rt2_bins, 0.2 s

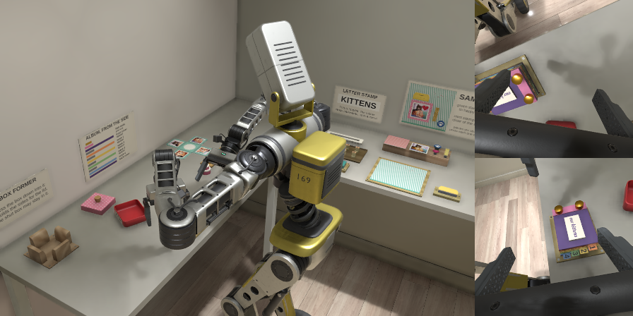R 272 100 151, -7 82 -57, 100 9 0, 110. L 265 334 147, 0 0 -100, 50 87 0, 110. Base. Camera -529 1112 1007, 49 -71 -50, -81 -58 3

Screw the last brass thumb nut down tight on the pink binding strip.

1 128 128 128 128 128 128 0 128 128 128 128 128 128 1 128 128 128
